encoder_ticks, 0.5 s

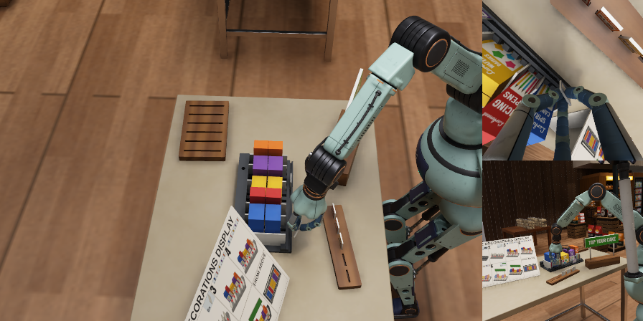R joints -41 35 94 -21 38 -51, 445 349 76, 21 -1 -98, -28 96 -7, 2, tips 0 -7 147, 11 7 147, -7 4 147. Torso joints 281. Base. Camera 494 1274 1389, 7 -65 -75, -100 -8 -2
1584,2444,3119,1808,2483,1470,2,0,-7,147,11,7,147,-7,4,147,281,0,0,2048

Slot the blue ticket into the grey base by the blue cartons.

1594,2446,3116,1791,2473,1311,0,0,-3,145,5,3,144,-3,2,145,281,0,0,2048
